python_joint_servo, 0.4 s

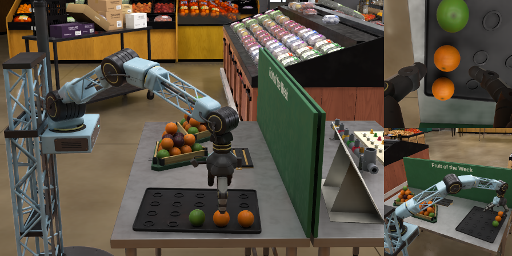R joints 54 59 16 53 -15 69 -128, 670 -650 96, 0 0 -100, 4 100 0, 68, tips 0 -47 176, 30 124 157, 0 44 178, -30 125 157. Torso joints 487. Base. Camera 487 -2325 845, 5 96 -28, 100 -5 -1
arm.servo_j([0.940, 1.032, 0.283, 0.931, -0.255, 1.212, -2.228])
arm.gripper.move(0.068)
arm.move_thumb(0.000, -0.047, 0.176)
arm.move_index(0.030, 0.124, 0.157)
arm.move_middle(0.000, 0.044, 0.178)
arm.move_ring(-0.030, 0.125, 0.157)
torso.move(0.487)
base.move(0.000, 0.000, 0.000)

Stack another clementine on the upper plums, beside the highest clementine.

arm.servo_j([0.939, 1.034, 0.281, 0.935, -0.258, 1.198, -2.227])
arm.move_ring(-0.030, 0.125, 0.156)
